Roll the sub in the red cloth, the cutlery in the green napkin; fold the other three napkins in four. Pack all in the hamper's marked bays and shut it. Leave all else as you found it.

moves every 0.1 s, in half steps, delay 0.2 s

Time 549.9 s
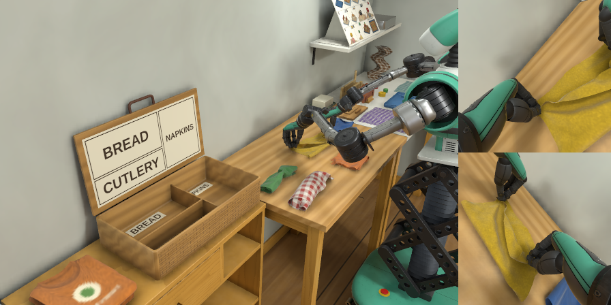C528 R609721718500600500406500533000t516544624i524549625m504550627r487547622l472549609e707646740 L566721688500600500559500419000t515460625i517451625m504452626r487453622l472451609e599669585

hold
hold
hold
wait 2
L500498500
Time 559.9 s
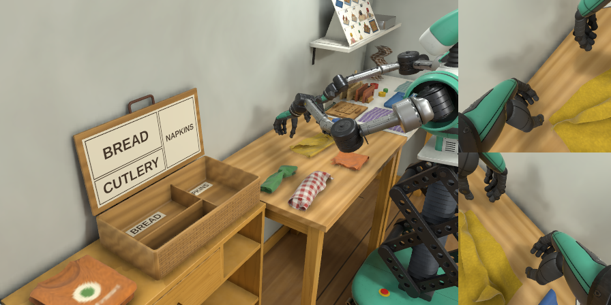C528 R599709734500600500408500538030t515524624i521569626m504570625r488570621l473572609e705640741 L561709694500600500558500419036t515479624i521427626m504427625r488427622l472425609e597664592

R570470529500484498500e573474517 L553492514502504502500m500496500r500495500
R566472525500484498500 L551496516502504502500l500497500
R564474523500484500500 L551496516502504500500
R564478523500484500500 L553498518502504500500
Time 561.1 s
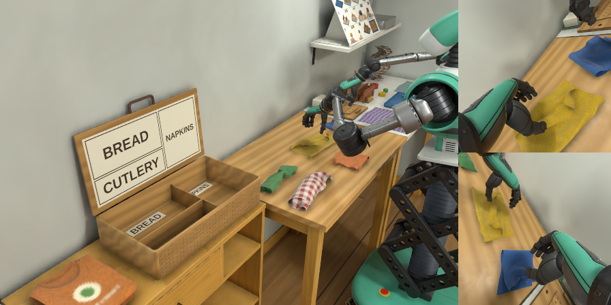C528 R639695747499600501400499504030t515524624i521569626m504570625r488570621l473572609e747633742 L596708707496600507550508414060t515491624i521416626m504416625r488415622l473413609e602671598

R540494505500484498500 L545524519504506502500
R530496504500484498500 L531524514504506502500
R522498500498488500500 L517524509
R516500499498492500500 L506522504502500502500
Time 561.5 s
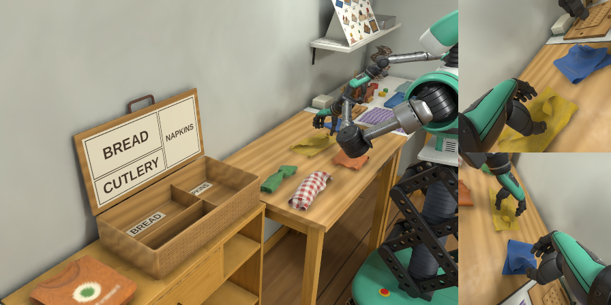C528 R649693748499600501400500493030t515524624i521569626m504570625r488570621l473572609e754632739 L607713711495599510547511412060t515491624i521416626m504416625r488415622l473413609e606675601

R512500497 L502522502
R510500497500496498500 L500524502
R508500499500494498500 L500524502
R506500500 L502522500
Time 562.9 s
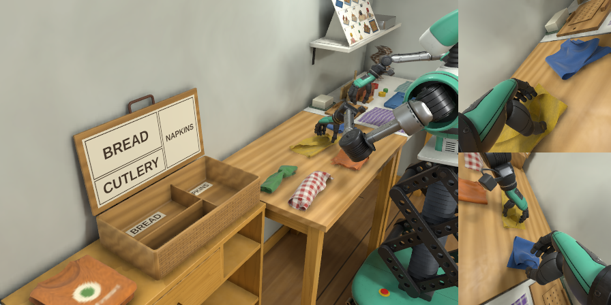C528 R653693748500600500401500485030t515524624i521569626m504570625r488570621l473572609e757632738 L608722714493599512546514412060t515491624i521416626m504416625r488415622l473413609e609678602

L488496523
L486496525
L486496527
L484498527
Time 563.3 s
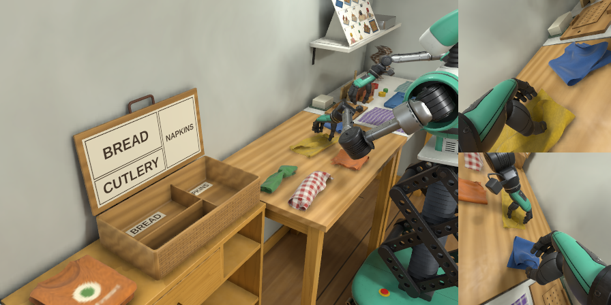C528 R653693748500600500401500485030t515524624i521569626m504570625r488570621l473572609e757632738 L605721719492599515546517413060t515491624i521416626m504416625r488415622l473413609e609676605

L484496529
L482496529
L484498529
L484500527
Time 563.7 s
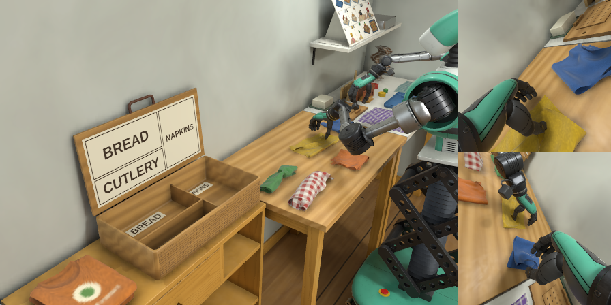C528 R653693748500600500401500485030t515524624i521569626m504570625r488570621l473572609e757632738 L603720724492599515546517413060t515491624i521416626m504416625r488415622l473413609e610674611

L484500529
L484502529
L484502529
L482500529
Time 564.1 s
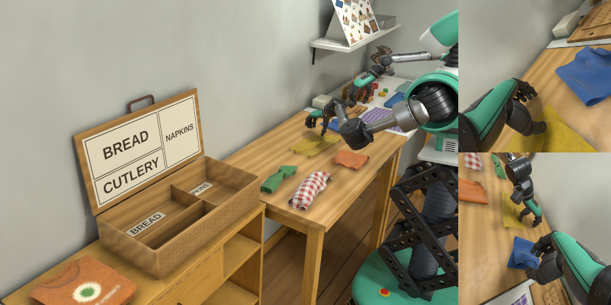C528 R653693748500600500401500485030t515524624i521569626m504570625r488570621l473572609e757632738 L599721731492599515546517413060t515491624i521416626m504416625r488415622l473413609e612672617

L484500527
L486500525
L486496525e508478525
L488494523e504474526
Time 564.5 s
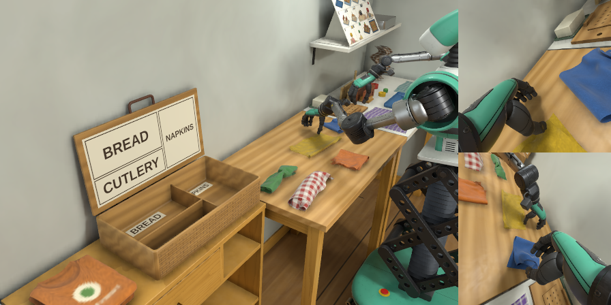C528 R653693748500600500401500485030t515524624i521569626m504570625r488570621l473572609e757632738 L596721736492599515546517413060t515491624i521416626m504416625r488415622l473413609e615669623

L490492521e504476522
L489490517e503480520
L493490511e503486512
Le500494504
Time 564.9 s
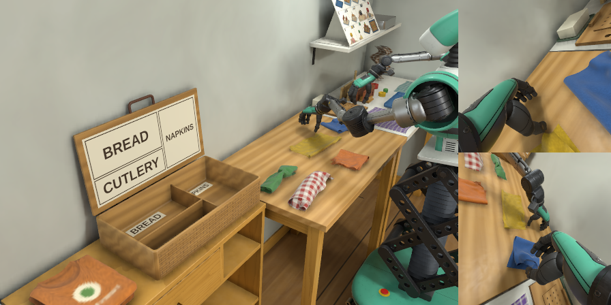C528 R653693748500600500401500485030t515524624i521569626m504570625r488570621l473572609e757632738 L594720741492599515546517413060t515491624i521416626m504416625r488415622l473413609e616664629

L500498500502500500500
L500500500
hold
L502498498500502500500t500497500i500502500m500503500r500503500l500503500
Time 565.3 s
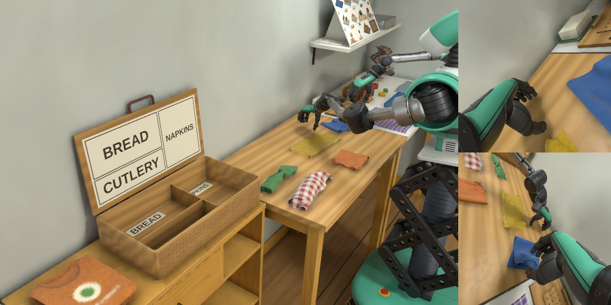C528 R653693748500600500401500485030t515524624i521569626m504570625r488570621l473572609e757632738 L593719742492598516546517413060t515491624i521416626m504416625r488415622l473413609e616664629

L509490489498514500500t500495500i500504500m500505500r500505500l500505500
L516480479494526498500t500495500m500505500r500505500l500505500
L518474473494534498500t500500499i500500499m500501500r500504500l500504500
L520474472494536498500t500494499i499503499m500502499
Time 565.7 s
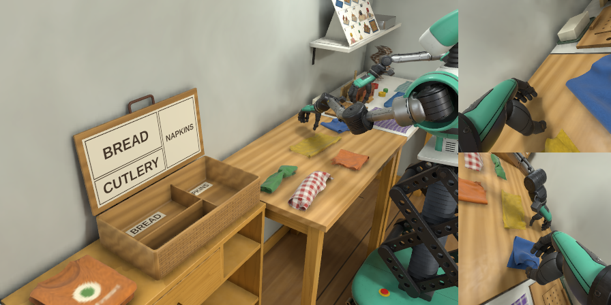C528 R653693748500600500401500485030t515524624i521569626m504570625r488570621l473572609e757632738 L595717740494599514538516409052t515487624i521420626m504420626r488420622l473418609e613664626

L520480472494536498500t500499500m500501500
L520482474494536498500t500495500i500503500m500502500
L518486477494536496500t501489499i500506500m500504500
L518490477494534496500t500501500i500500501m500501500
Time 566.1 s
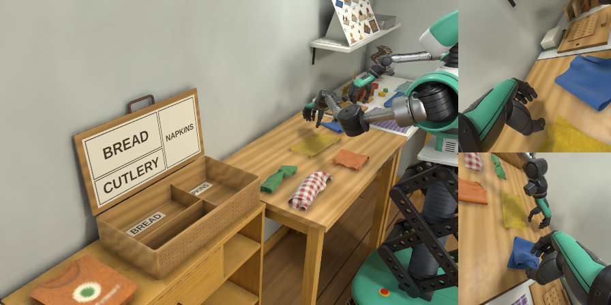C528 R653693748500600500401500485030t515524624i521569626m504570625r488570621l473572609e757632738 L599713735497599511513512402046t515484624i521422625m504422625r488422622l473420609e608663621

L518496475494534498500i500498500m500499500
L518498475496532500500
L520500476496532500500i500499500
L518502477494532500500e496494494
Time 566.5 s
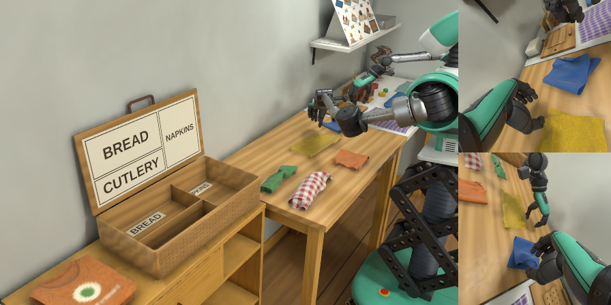C528 R653693748500600500401500485030t515524624i521569626m504570625r488570621l473572609e757632738 L602712730500600508492508401045t515483624i521423625m504423625r488422622l473420609e606662618

L518502477494532500500e496492498
L516502477494532502500
L518504479496532500500
L517504481496530500500
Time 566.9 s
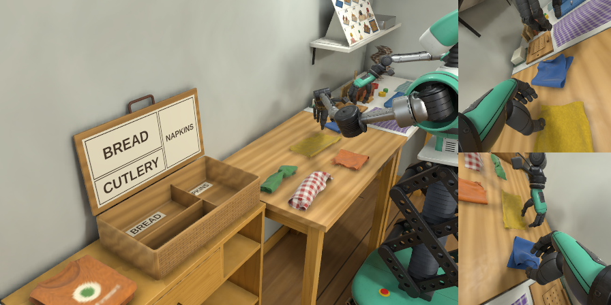C528 R653693748500600500401500485030t515524624i521569626m504570625r488570621l473572609e757632738 L607713724500600504466504406047t515484624i521422625m504422625r488422622l473420609e605661617

L515504483496530500500
L513504485494530502500
L511506487494524502500
L509508489496518502500
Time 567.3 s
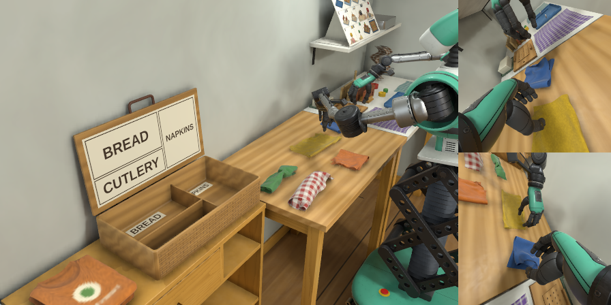C528 R653693748500600500401500485030t515524624i521569626m504570625r488570621l473572609e757632738 L610714721500600501446501416047t515484624i521422625m504422625r488422622l473420609e606661619

L507512489498514500500
L507514491498512500500
L505516492496512502500
L506516494496512502500
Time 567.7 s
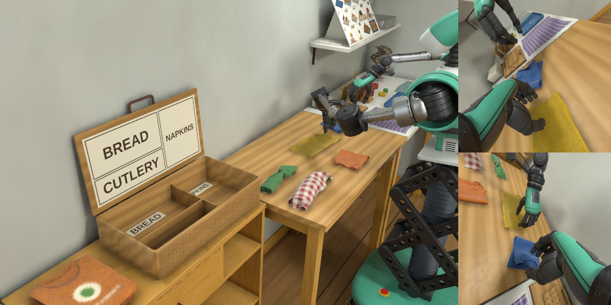C528 R653693748500600500401500485030t515524624i521569626m504570625r488570621l473572609e757632738 L611716719499600499438499422047t515484624i521422625m504422625r488422622l473420609e607662620

L504510498
hold
hold
hold
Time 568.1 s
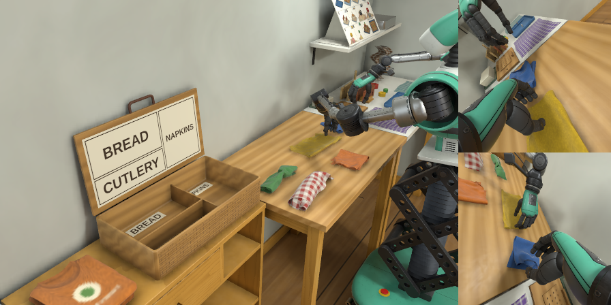C528 R653693748500600500401500485030t515524624i521569626m504570625r488570621l473572609e757632738 L612718718498600497433497426047t515484624i521422625m504422625r488422622l473420609e608662621

L500508500
L498518500
L500522500
L500520502
L500520502
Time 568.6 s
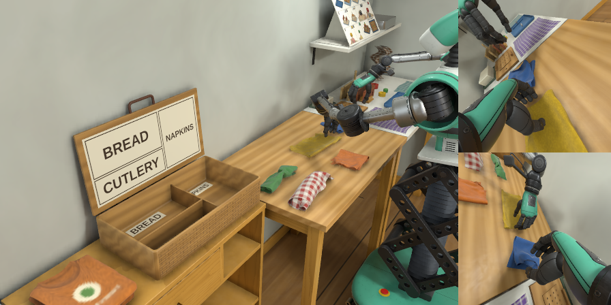C528 R653693748500600500401500485030t515524624i521569626m504570625r488570621l473572609e757632738 L612721718498600497433497426047t515484624i521422625m504422625r488422622l473420609e609663622

L500520502
hold
L498508498
R498500500
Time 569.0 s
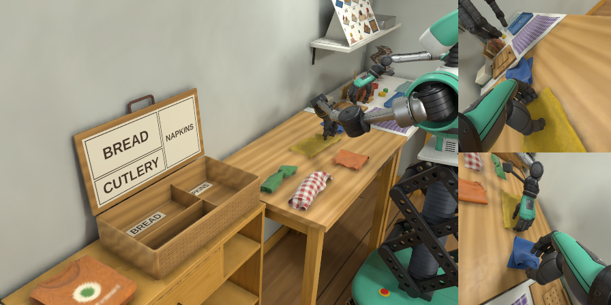C528 R653693748500600500401500485030t515524624i521569626m504570625r488570621l473572609e757632738 L612724718498600498433497426046t515484624i521424625m504423625r488422622l473420609e611664623

Li500498500
Lt500497500i500502500m500502500r500503500l500503500
Lt500495500i500504500m500505500r500505500l500505500
L496506496r500505500l500505500
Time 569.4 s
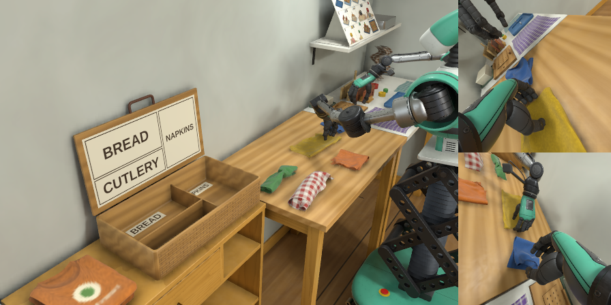C528 R653693748500600500401500485030t515524624i521569626m504570625r488570621l473572609e757632738 L612724718499600498433498426044t515483624i521424625m504423625r488424622l473422609e611664623

L493506492t500496500i500504500m500504500r500505500l500505500
L491506493t500497500i500505500m500504500r500505500l500505500
L491508493t500497500i500505500m500504500r500505500l500505500
L493508492t500497500i500505500m500504500r500505500l500505500
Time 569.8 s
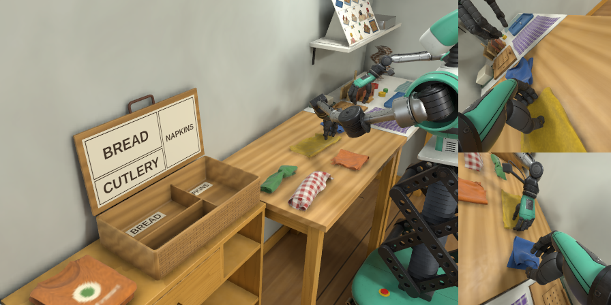C528 R653693748500600500401500485030t515524624i521569626m504570625r488570621l473572609e757632738 L612724718499600498433498426037t515479624i521424625m504429625r488429622l473428609e610664622

L493508492t500497500i500505500m500504500r500505500l500505500
L493508492t500497500m500504500r500505500l500505500
L491508491t500497500i500506499m500505500r500505500l500505500
L491508491t500497500i500507499m500505500r500505500l500505500
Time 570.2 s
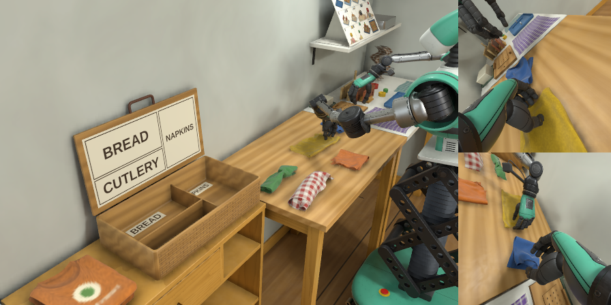C528 R653693748500600500401500485030t515524624i521569626m504570625r488570621l473572609e757632738 L611724717499600498433498426031t515475624i521425626m504434625r488436622l473434609e610664622

L493508492t500496500i500506500m500505500r500505500l500505500
L493508492t500496500m500505500r500505500l500505500
L493508492t500496500i500505500m500505500r500505500l500505500
L491508491t500496500i500507499m500505500r500505500l500505500
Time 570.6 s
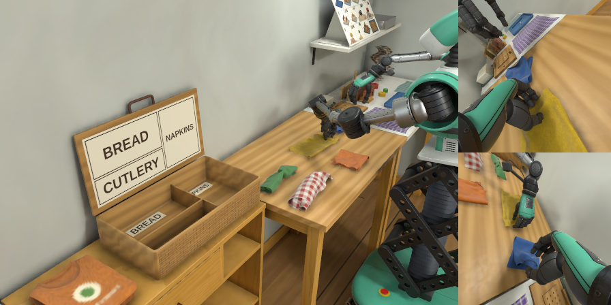C528 R653693748500600500401500485030t515524624i521569626m504570625r488570621l473572609e757632738 L610724717499600498433498426022t515471624i521428626m504440625r488442622l472441609e609664621

Lt500496500m500505500r500506500l500505500
Lt500496500i500507500m500505500r500506500l500505500
Lt499496500m500506500r500506500l500505500
Lt499496500i500506500m500506500
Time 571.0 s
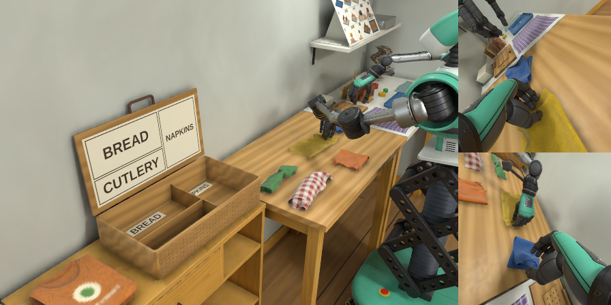C528 R653693748500600500401500485030t515524624i521569626m504570625r488570621l473572609e757632738 L610724716499600498433498426012t516466624i521432626m504446626r488449622l472447609e609664620

Lt500495500i500508499m500506499
Lt500495500i500508499
Lt500494499i500507499
Lt499498499i500505500m500502499
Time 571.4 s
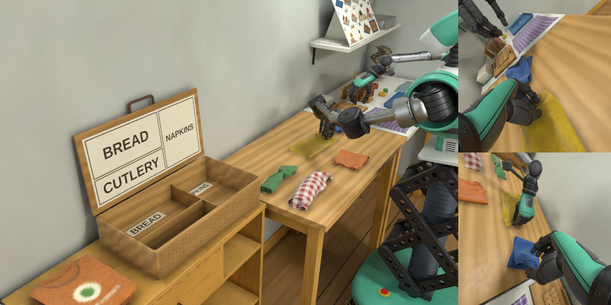C528 R653693748500600500401500485030t515524624i521569626m504570625r488570621l473572609e757632738 L610724716498600498433498426003t516463625i521439625m504451626r488453622l472451609e609664620

Li500505500
Li500505500
Li500506500
Lt499499500i500506500
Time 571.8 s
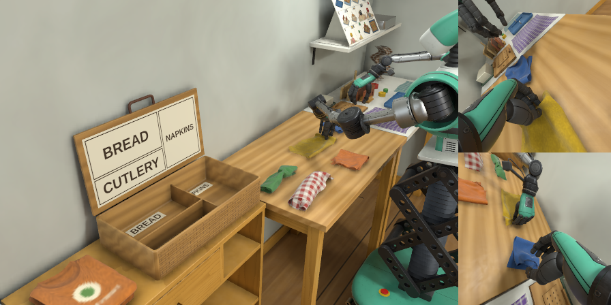C528 R653693748500600500401500485030t515524624i521569626m504570625r488570621l473572609e757632738 L610724716498600498433497426000t516463625i521445626m504451626r488453622l472451609e609664620

L498506496500500500500i500507499
L496496494502500500500t500493498i499505498m501503499
L496484494502500498500t501482494i498510496m501506497
L496476494504500498500t503472488i498514493m501509495
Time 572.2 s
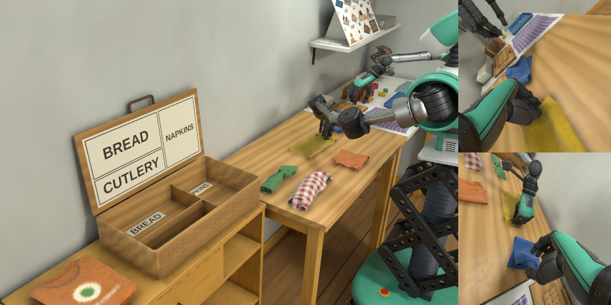C528 R653693748500600500401500485030t515524624i521569626m504570625r488570621l473572609e757632738 L609724715498600499433498426000t515463625i521450625m504452626r488453622l472451609e608665620

L496472494504500498500t504469486i499515493m501509495e485490487
L496472494504500498500i499515493
L496470496504500496500
L496472496
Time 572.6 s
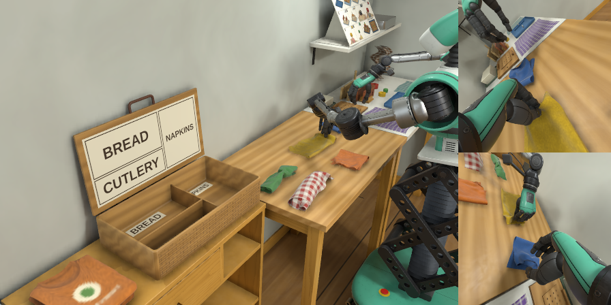C528 R653693748500600500401500485030t515524624i521569626m504570625r488570621l473572609e757632738 L608719714500600501433501426000t514463625i519450625m505453625r488453622l472451609e606663617

L498476496502500498500
L498486496
hold
L500498500500502498500
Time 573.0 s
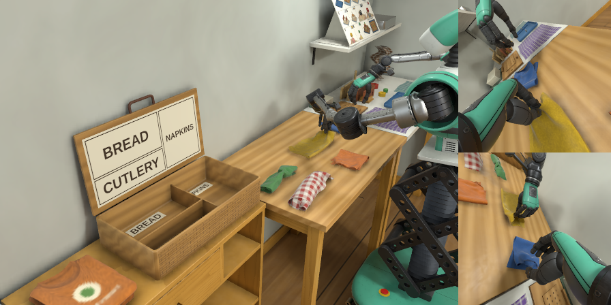C528 R653693748500600500401500485030t515524624i521569626m504570625r488570621l473572609e757632738 L608714714502600503433503426000t515463625i521451625m506452625r488453622l472451609e604662615

hold
L500500500500500500500
hold
hold
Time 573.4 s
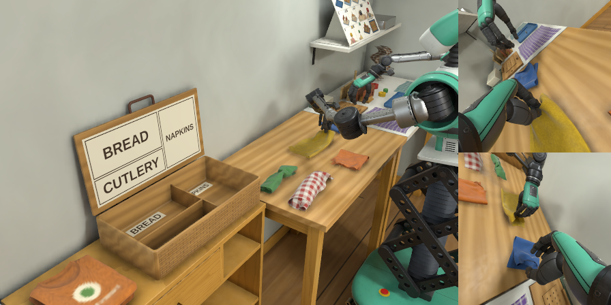C528 R653693748500600500401500485030t515524624i521569626m504570625r488570621l473572609e757632738 L608714714502600502433503426000t515463625i521451625m506452625r488453622l472451609e604662615

hold
L500508498
L500516498498500502500
L500522498496500504500
L498520498496500504500
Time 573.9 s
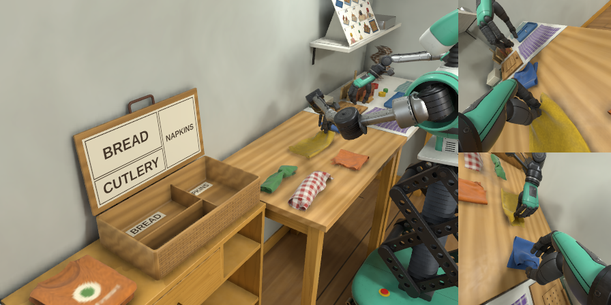C528 R653693748500600500401500485030t515524624i521569626m504570625r488570621l473572609e757632738 L608716714502600502433503426000t515463625i521451625m506452625r488453622l472451609e605663615

L498522498496500502500
L498520498496500502500
L500520498496500504500
L498518498
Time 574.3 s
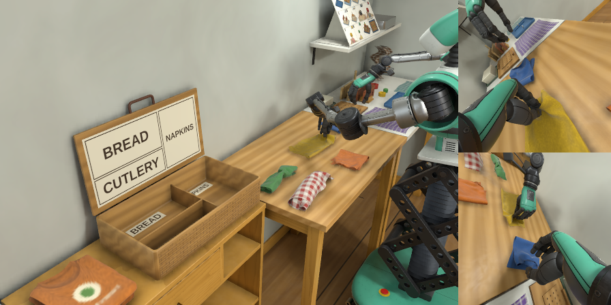C528 R653693748500600500401500485030t515524624i521569626m504570625r488570621l473572609e757632738 L607721713499600499433499426000t515463625i521451625m506452625r488453622l472451609e606663617

L500512498498500502500
hold
hold
hold
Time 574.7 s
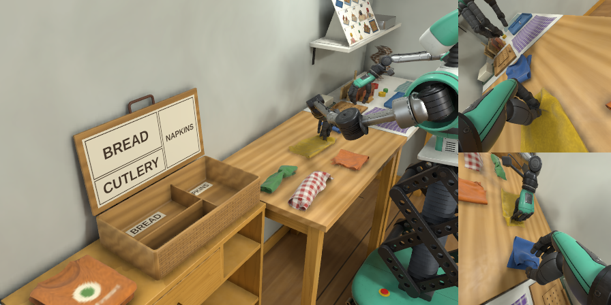C528 R653693748500600500401500485030t515524624i521569626m504570625r488570621l473572609e757632738 L607723713498600498433497426000t515463625i521451625m506452625r488453622l472451609e607664617

L500500500t503474488i499511495m499506496r499497500l500498500
L500500502t502491496i500495501m498493500r499489501l498492501
Lt501512500i500481501m498475502r499479501l498480501
L500498504t500521500i500479500m499475500r500479500l501476500
Lt500523501i500483499m500482499r501486499l501484499
L502498502t500512500i500489499r501491499l501491499
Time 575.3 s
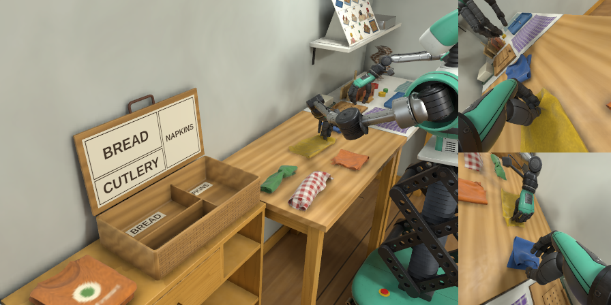C528 R653693748500600500401500485030t515524624i521569626m504570625r488570621l473572609e757632738 L607723713498600498433497426013t516466624i521439626m504436627r487437623l470436611e607664618

L502498502t500504500r501494499l501496499
L502498502i500498500r500496500
hold
Lt500499500l500499500
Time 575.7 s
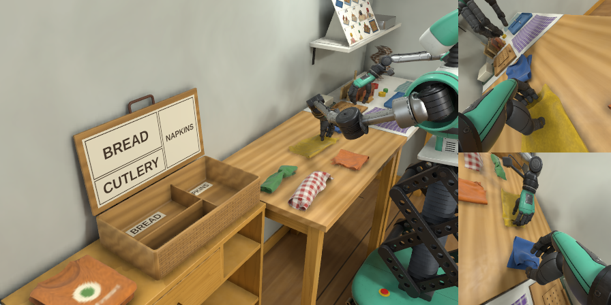C528 R653693748500600500401500485030t515524624i521569626m504570625r488570621l473572609e757632738 L607723714498600498433497426043t515483624i521424625m504424625r488425621l472423609e607664618

hold
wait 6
L500504502
L500510502
L502512502
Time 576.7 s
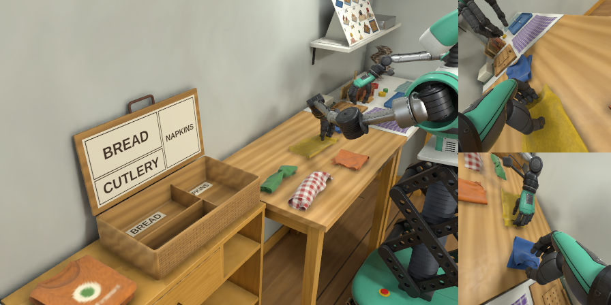C528 R653693748500600500401500485030t515524624i521569626m504570625r488570621l473572609e757632738 L607723714498600498433497426042t515482624i521425625m504424625r487424622l472422609e607664619

L500512500
Li500499500
hold
hold
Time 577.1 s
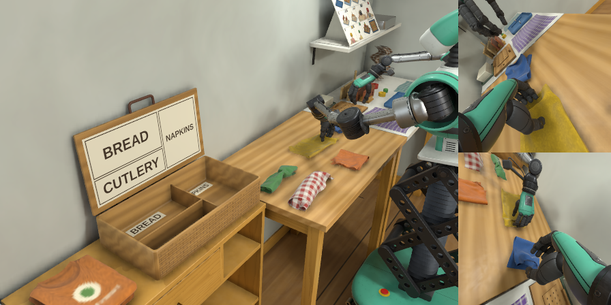C528 R653693748500600500401500485030t515524624i521569626m504570625r488570621l473572609e757632738 L608724714498600498433498426042t515482624i521426625m504425625r487424622l472422609e608664619

L498508496t500498500i500501500m500502500r500503500l500503500
L496508494t500496500i500504500m500504500r500505500l500506500
Lt500496500r500505500
L493508492t500496500m500504500r500506500l500505500
L493508492t500497500i500503500m500504500r500506500l500505500
